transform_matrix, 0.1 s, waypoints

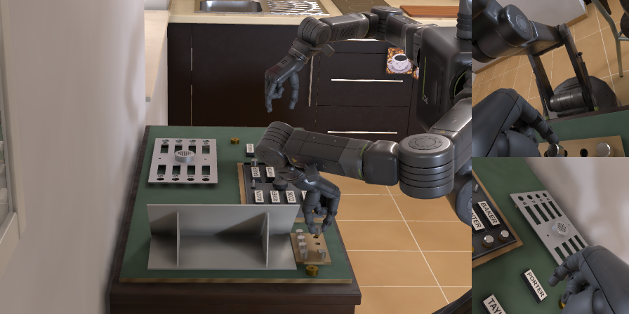R 407 -296 145, 1 0 -100, 90 43 1, 35, tips 15 12 125, 15 81 126, 6 44 74, -10 40 66, -21 39 59. L 368 281 64, 0 0 -100, 90 43 0, 5, tips 15 -30 124, 16 -57 126, 6 -43 71, -10 -40 63, -21 -39 57. Base. Camera 607 1761 804, -4 -93 -37, -100 3 3
right matrix: -0.429 0.903 0.005 0.407 0.903 0.429 0.001 -0.296 -0.001 0.005 -1.000 0.145; gripper: 0.035; thumb: 0.015 0.012 0.125; index: 0.015 0.081 0.126; middle: 0.006 0.044 0.074; ring: -0.010 0.040 0.066; little: -0.021 0.039 0.059
left matrix: -0.427 0.904 0.002 0.368 0.904 0.427 0.000 0.281 0.000 0.002 -1.000 0.064; gripper: 0.005; thumb: 0.015 -0.030 0.124; index: 0.016 -0.057 0.126; middle: 0.006 -0.043 0.071; ring: -0.010 -0.040 0.063; little: -0.021 -0.039 0.057
base: 0.000 0.000 0.000

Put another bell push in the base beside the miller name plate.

right matrix: -0.429 0.903 0.006 0.407 0.903 0.429 0.002 -0.297 -0.001 0.006 -1.000 0.144; gripper: 0.034; thumb: 0.015 0.011 0.125; middle: 0.006 0.044 0.073
left matrix: -0.419 0.908 0.001 0.373 0.908 0.419 -0.009 0.218 -0.008 -0.003 -1.000 0.083; gripper: 0.000; thumb: 0.016 -0.041 0.121; index: 0.017 -0.046 0.122; middle: 0.006 -0.043 0.069; ring: -0.010 -0.040 0.060; little: -0.020 -0.039 0.054
base: 0.000 0.000 -0.001
